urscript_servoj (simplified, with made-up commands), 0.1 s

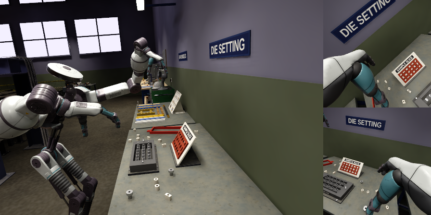R joints 78 87 -27 85 123 -70 -13, 653 -604 1245, 10 45 -88, 93 26 24, 119, tips 21 -14 152, 30 130 154, 6 130 155. L joints 125 28 -45 87 59 -115 41, 777 149 1424, 0 0 -100, -100 0 0, 85, tips 22 14 152, 22 -129 153, 9 -54 93. Torso joints 435. Base. Camera 1060 -1370 1497, -17 96 -22, 98 16 -8
right: servoj([1.3549, 1.5191, -0.4661, 1.4833, 2.1388, -1.2259, -0.2270])
right: rq_move(0)
right: set_thumb([0.021, -0.014, 0.152])
right: set_index([0.030, 0.130, 0.154])
right: set_middle([0.006, 0.130, 0.155])
left: servoj([2.1742, 0.4932, -0.7857, 1.5141, 1.0344, -2.0016, 0.7150])
left: rq_move(72)
left: set_thumb([0.022, 0.014, 0.152])
left: set_index([0.022, -0.129, 0.153])
left: set_middle([0.009, -0.054, 0.093])
set_torso([0.435])
set_base([0.000, 0.000, 0.0000])

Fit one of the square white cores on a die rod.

right: servoj([1.5380, 1.4712, -0.6612, 1.4528, 2.1361, -1.2383, -0.3222])
left: servoj([2.1776, 0.4917, -0.7853, 1.5106, 1.0340, -2.0028, 0.7132])
left: rq_move(73)
left: set_thumb([0.021, 0.014, 0.152])
set_torso([0.433])
set_base([0.000, 0.000, -0.0001])
